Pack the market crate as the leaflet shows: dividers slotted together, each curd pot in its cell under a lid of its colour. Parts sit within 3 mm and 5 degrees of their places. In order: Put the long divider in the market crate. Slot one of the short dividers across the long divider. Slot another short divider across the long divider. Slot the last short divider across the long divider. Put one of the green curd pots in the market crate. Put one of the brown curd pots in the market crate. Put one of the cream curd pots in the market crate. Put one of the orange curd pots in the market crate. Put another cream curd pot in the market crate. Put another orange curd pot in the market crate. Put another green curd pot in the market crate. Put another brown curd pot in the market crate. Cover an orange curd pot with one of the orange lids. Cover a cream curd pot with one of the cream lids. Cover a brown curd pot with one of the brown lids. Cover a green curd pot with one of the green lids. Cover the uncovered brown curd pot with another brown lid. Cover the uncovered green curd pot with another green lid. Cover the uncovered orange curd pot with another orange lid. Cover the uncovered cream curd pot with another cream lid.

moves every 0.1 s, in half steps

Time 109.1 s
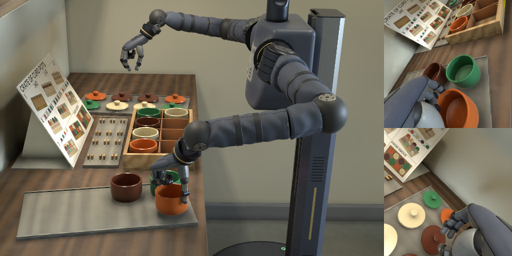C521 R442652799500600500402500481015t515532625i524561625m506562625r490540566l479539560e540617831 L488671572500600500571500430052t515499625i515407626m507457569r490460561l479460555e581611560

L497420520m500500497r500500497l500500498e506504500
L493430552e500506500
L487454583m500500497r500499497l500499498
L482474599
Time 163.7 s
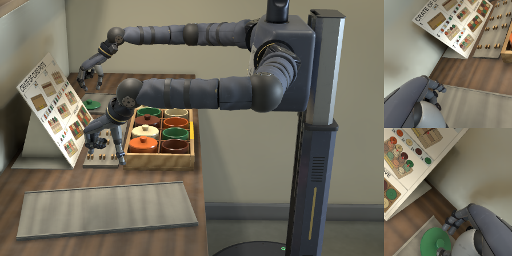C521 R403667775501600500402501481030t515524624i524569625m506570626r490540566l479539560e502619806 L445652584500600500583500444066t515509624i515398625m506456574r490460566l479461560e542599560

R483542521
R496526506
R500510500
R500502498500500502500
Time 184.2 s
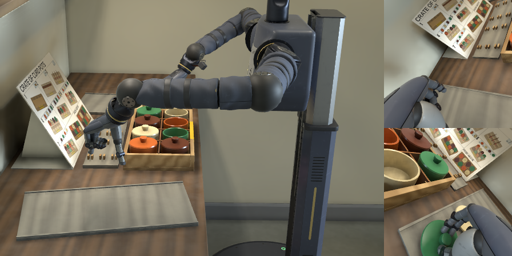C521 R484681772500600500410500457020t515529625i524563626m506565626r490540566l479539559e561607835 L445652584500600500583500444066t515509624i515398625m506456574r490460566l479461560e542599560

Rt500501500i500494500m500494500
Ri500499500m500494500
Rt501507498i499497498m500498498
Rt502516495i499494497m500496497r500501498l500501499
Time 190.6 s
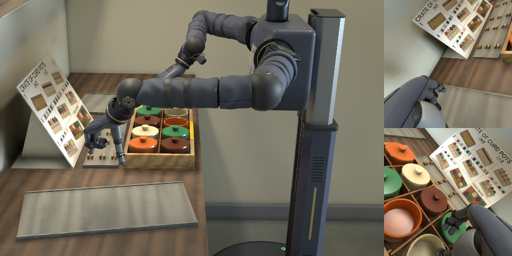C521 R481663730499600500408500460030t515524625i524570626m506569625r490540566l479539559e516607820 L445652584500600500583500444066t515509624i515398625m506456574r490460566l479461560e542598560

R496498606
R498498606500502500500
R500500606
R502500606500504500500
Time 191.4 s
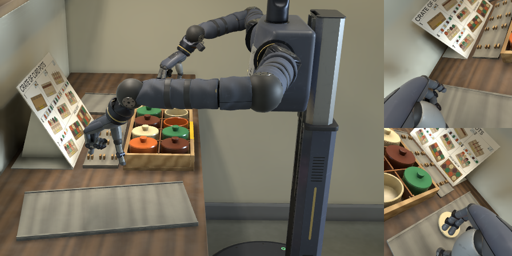C521 R482663776500600500407500463030t515524625i524570626m506569625r490540566l479539559e568606835 L445652584500600500583500444066t515509624i515398625m506456574r490460566l479461560e542599560

R514500607500502500500e581502489
R513514595500502500500e563502488
R512538579e539498490
R507550552e518498493
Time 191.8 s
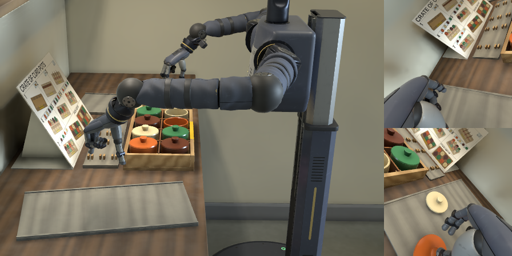C521 R485666797500600500407500464030t515524625i524570626m506569625r490540566l479539559e581606833 L445651584500600500583500444066t515509624i515398625m506456574r490460566l479461560e542599560

R505544526500502500500
R502528508
hold
hold
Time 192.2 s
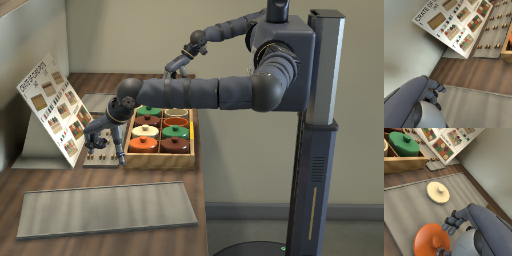C521 R486673800500600500406500465030t515524625i524570626m506569625r490540566l479539559e582606833 L445652584500600500583500444066t515509624i515398625m506456574r490460566l479461560e542599560

hold
R500506496
R502514494
R502526496
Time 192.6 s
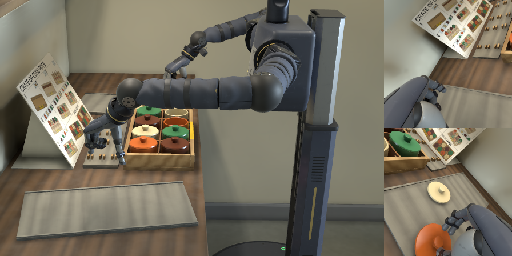C521 R486674800500600500406500465030t515524625i524570626m506569625r490540566l479539559e581606833 L445652584500600500583500444066t515509624i515398625m506456574r490460566l479461560e542599560

R502532498
R502528500
R500518500
R500510500
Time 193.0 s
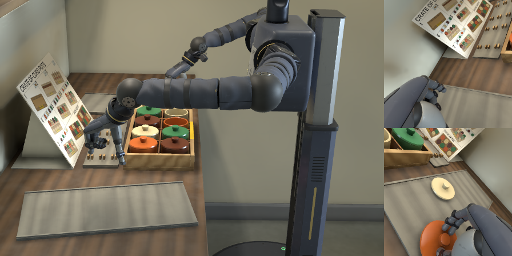C521 R486680799500600500406500465030t515524625i524570626m506569625r490540566l479539559e579605834 L445652584500600500583500444066t515509624i515398625m506456574r490460566l479461560e542599560

hold
hold
hold
Rt500506500i499494500m500496500
hold
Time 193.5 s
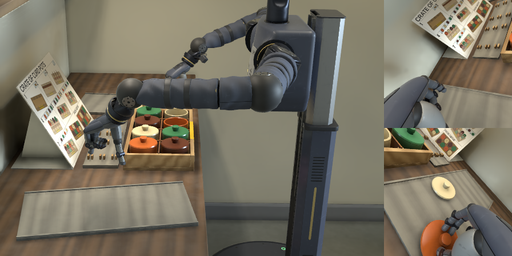C521 R486680799500600500406500465025t515527625i524567626m506567625r490540566l479539559e579605834 L445652584500600500583500444066t515509624i515398625m506456574r490460566l479461560e542599560

Ri500494500m500496501
Rt500505500i500494500m500495501
Rt500505500i500494500m500495500
Rt500500499i500498499m500494499
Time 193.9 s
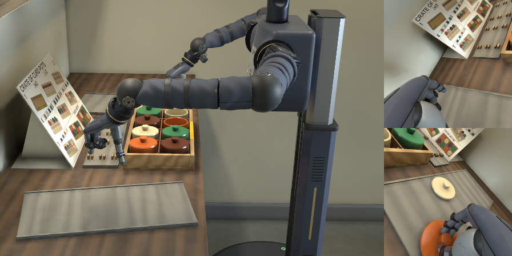C521 R486680799500600500406500465017t515530625i524562626m506563626r490540566l479539559e579605834 L445652584500600500583500444066t515509624i515398625m506456574r490460566l479461560e542599560

Rt500506498i499496498m500497498
Rt501514495i499493497m500494497r500501498l500500498
Rt502522493i498491497m499492496r500500497
Rt502522493i498490497m499491496r500500497l501500497
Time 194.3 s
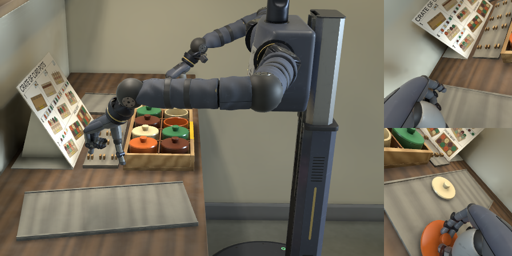C521 R486680800500600500406500465015t515531624i524561625m506562625r490540563l479539558e579605834 L445652584500600500583500444066t515509624i515398625m506456574r490460566l479461560e542599560

R500492500r500500497
R500478500t502520493r500500497l501501498
R498454494r500500497l500500498
R495428488r500500497l500500498
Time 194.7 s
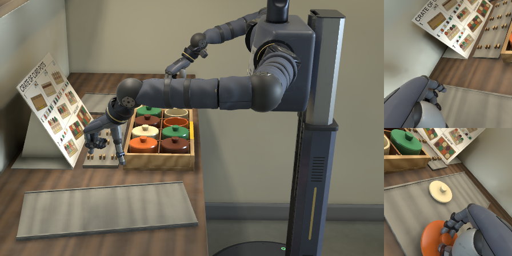C521 R486673799500600500406500465015t515532624i523561626m506562625r490540560l479540555e581605833 L445652584500600500583500444066t515509624i515398625m506456574r490460566l479461560e542599560

R487414473502502500500e498506498
R479416453500504500500r500501497l500501498e474508505
R470432432500506498500e445504509
R463458416500508498500
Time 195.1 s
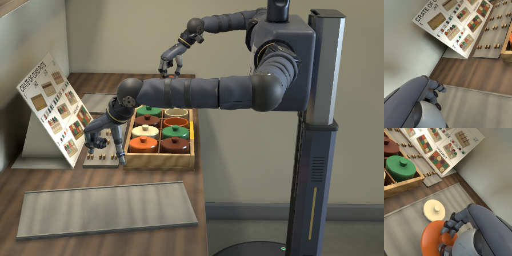C521 R481657787500600500405500469014t516532624i523561626m506562625r490541557l478541553e575606834 L445652584500600500583500444066t515509624i515398625m506456574r490460566l479461560e542598560

R459480406500510500500t501519493i499489496r500501499l500501498
R464494402500512500500
R470498398500512500500
R478498395500510500500r499502499
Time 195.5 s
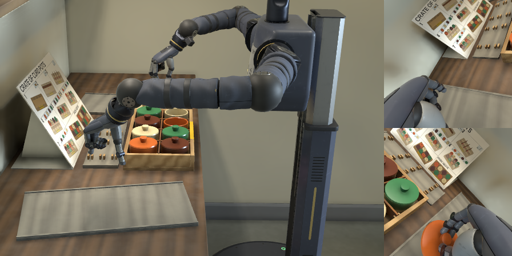C521 R473656766500600501403501477014t515532624i524560625m506562625r490542556l478541551e552605834 L445652584500600500583500444066t515509624i515398625m506456574r490460566l479461560e542598560

R486500395500510500500
R496500394500512500500
R506500394498512502500e383492447
R514500395498510502500
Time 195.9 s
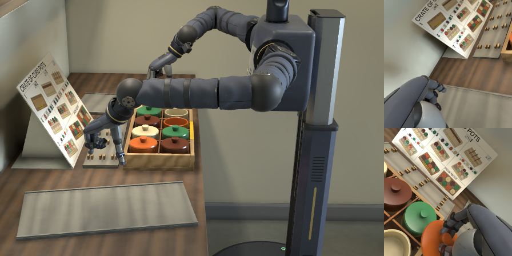C521 R473656743500600500401500485014t515532624i524560625m506562625r490543556l478542551e525604826 L445652584500600500583500444066t515509624i515398625m506456574r490460566l479461560e542598560

R524498397500510500500
R534500398500512500500
R540502402500512500500e396498396
R545504404500510500500e405500382
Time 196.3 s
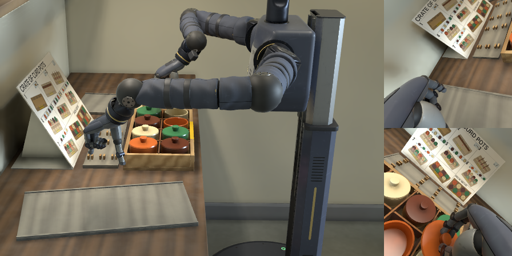C521 R480656721499600500400499493014t515532624i524560625m506562625r490543556l478542551e501604806 L445652584500600500583500444066t515509624i515398625m506456574r490460566l479461560e542599560

R545512408500508498500e417508379
R543526416500508498500e434518384
R531534440500506500500
R516530467500504500500
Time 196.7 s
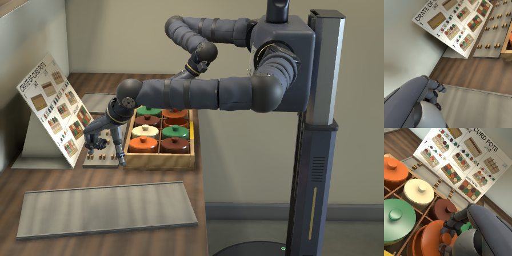C521 R488662705500600501400500498014t515532624i524560625m506562625r490543556l478542551e487607783 L445652584500600500583500444066t515509624i515398625m506456574r490460566l479461560e542599560

R507522488t503519494
R504512500
hold
hold
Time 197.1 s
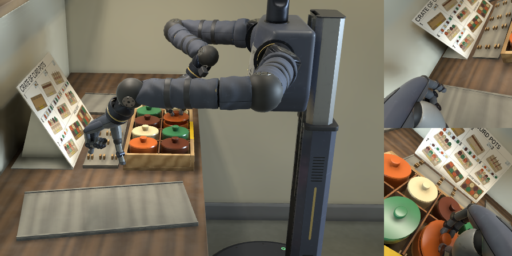C521 R489664704500600501400500499014t515532624i524560625m506562625r490543556l478542551e486610780 L445652584500600500583500444066t515509624i515398625m506456574r490460566l479461560e542599560

hold
R500508498
R500516498
R500518500
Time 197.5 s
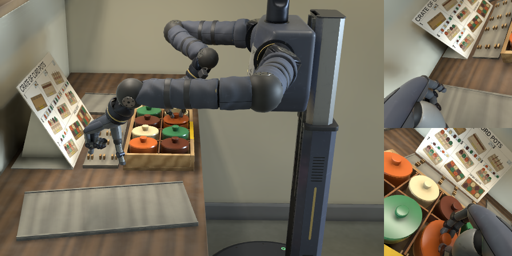C521 R489666704500600501400500499014t515532624i524560625m506562625r490543556l478542551e486611780 L445652584500600500583500444066t515509624i515398625m506456574r490460566l479461560e542599560

R500516500
hold
R500502500
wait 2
Rt502510497i499495498m500496498
Rt499500500i500499500m500499500
Rt500498500i500502500m500501500
Rt500498500i500503500m500503500
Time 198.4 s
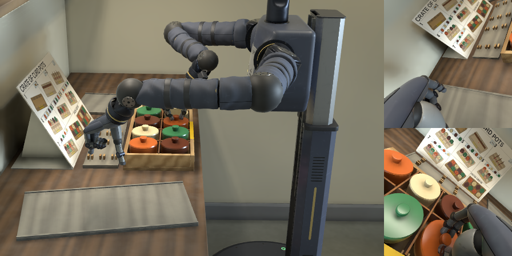C521 R489668704500600501400500499017t515530624i525561625m506562625r490543556l478542551e486612780 L445652584500600500583500444066t515509624i515398625m506456574r490460566l479461560e542599560

Rt500497500i500504500m500504500
Rt500494500i500507500m500507500r500499502l500499501
Rt500495500m500505500r501497503l501497503
Rt500497500i499504500r500499505l501498505
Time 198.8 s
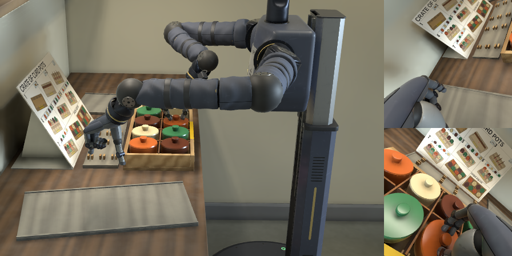C521 R489668704500600501400500499029t515525624i525568625m506569625r490542557l478540552e486612780 L445652584500600500583500444066t515509624i515398625m506456574r490460566l479461560e542599560

Ri499501500m501500500r500499503
Rr500501505
R500492500r500499505l500501503
R500480502
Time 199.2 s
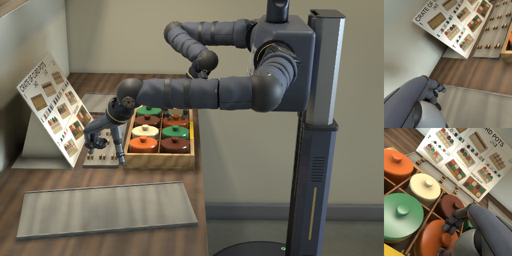C521 R489668704500600501400500499030t515524624i524569625m507569625r490541563l479539556e486612780 L445652584500600500583500444066t515509624i515398625m506456574r490460566l479461560e542599560

R491470520500494500500r500499503l500500502
R475468551500482500500l500500501e535460588
R464474578500472500500
R459482594500468500500l501500501
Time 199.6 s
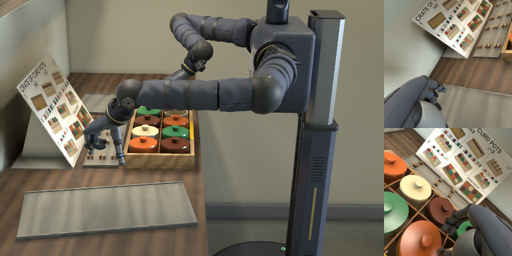C521 R484662713500600501401500487030t515524624i524569625m507569625r490540566l478540558e494606796 L445652584500600500583500444066t515509624i515398625m506456574r490460566l479461560e542600560

R454490600498466500500
R454496598498464500500e623488619
R452498597500464500500l500499501
R452498597500464502500
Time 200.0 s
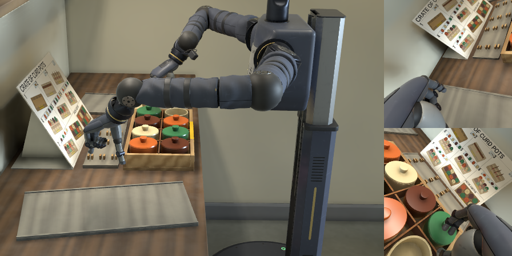C521 R474660735501600501408501461030t515524624i524569625m507569625r490540566l479539559e519603822 L445651584500600500583500444066t515509624i515398625m506456574r490460566l479461560e542598560

R452502597500464502500
R452502597500464502500
R452508597500466500500
R453514595500466500500
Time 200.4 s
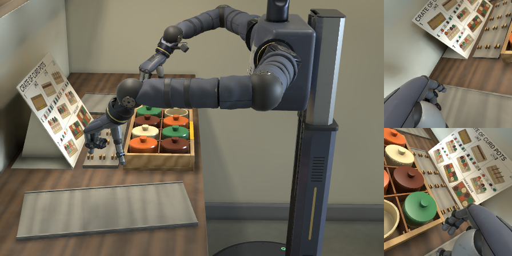C521 R464661756500600500421501439030t515524624i524569625m507569625r490540566l479539560e535604830 L445652584500600500583500444066t515509624i515398625m506456574r490460566l479461560e542598560

R457528588500466500500
R464544576500470502500
R475550555500480502500
R486542527500490500500
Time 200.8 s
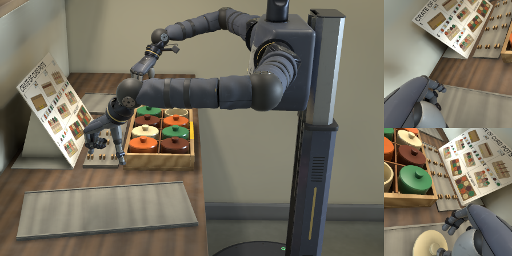C521 R456669772500600500435500424030t515524624i524569625m507569625r490540566l479539560e537606831 L445652584500600500583500444066t515509624i515398625m506456574r490460566l479461560e542598560

R498528508
R500512500
hold
hold
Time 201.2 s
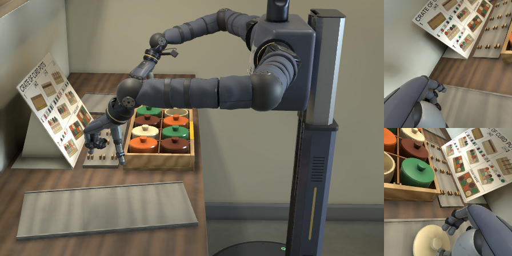C521 R455673774500600500436500423030t515524624i524569625m507569625r490540566l479539560e536607830 L445652584500600500583500444066t515509624i515398625m506456574r490460566l479461560e542598560

hold
R504506500
R506514502
R506524502500498502500
R504530502
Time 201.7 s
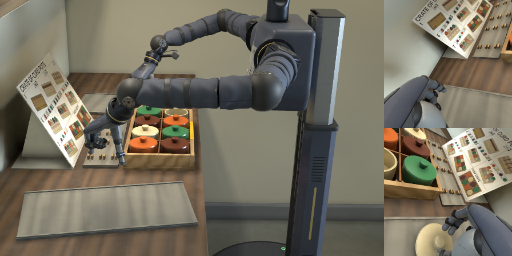C521 R456676774500600500437500423030t515524624i524569625m507569625r490540566l479539560e537608831 L445652584500600500583500444066t515509624i515398625m506456574r490460566l479461560e542598560

R502528500500500500500
R500520500
R500510500
hold
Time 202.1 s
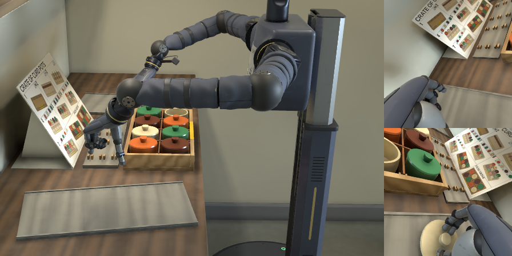C521 R456681774500600500437500423030t515524624i524569625m507569625r490540566l479539560e536609830 L445652584500600500583500444066t515509624i515398625m506456574r490460566l479461560e542598560

hold
Rt500505500i500496500m500495500
hold
Rt500505500i500495500m500495500
Rt500505500i500495500m500495500
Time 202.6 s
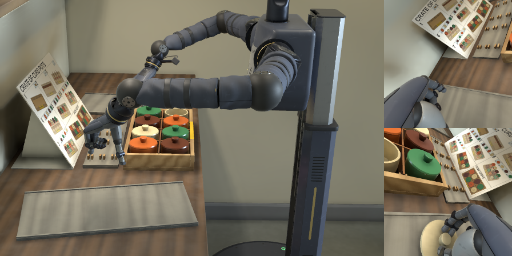C521 R456680774500600500437500423021t515528624i524565625m507564625r490540566l479539560e536609830 L445652584500600500583500444066t515509624i515398625m506456574r490460566l479461560e542598560

Rt500504500i500495500m500495500
Rt500499500i500495500m500499500
Rt501504499i500499500m500498499
Rt501513496i499496498m499494497r500500498l500501498
Rt502520494i498493497m499492496r500500497l501500497
